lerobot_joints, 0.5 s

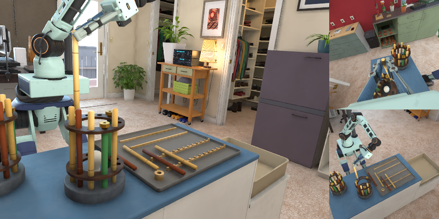R joints -37 34 -34 78 -37 82 -75, 567 -81 1151, 1 -82 -57, -100 -1 0, 15. Torso joints 325. Base. Camera 1232 -363 1131, -71 66 -25, 67 74 7
{"j1.pos": -37.5, "j2.pos": 34.3, "j3.pos": -34.1, "j4.pos": 78.2, "j5.pos": -36.6, "j6.pos": 82.2, "j7.pos": -75.1, "grip.pos": 11, "t1.pos": 325.3, "forward.pos": 0.0, "left.pos": 0.0, "turn_left.pos": 0.0}

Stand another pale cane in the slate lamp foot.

{"j1.pos": -37.5, "j2.pos": 34.5, "j3.pos": -33.9, "j4.pos": 79.4, "j5.pos": -36.5, "j6.pos": 81.0, "j7.pos": -74.3, "grip.pos": 0, "t1.pos": 325.3, "forward.pos": -0.2, "left.pos": 0.0, "turn_left.pos": 0.0}
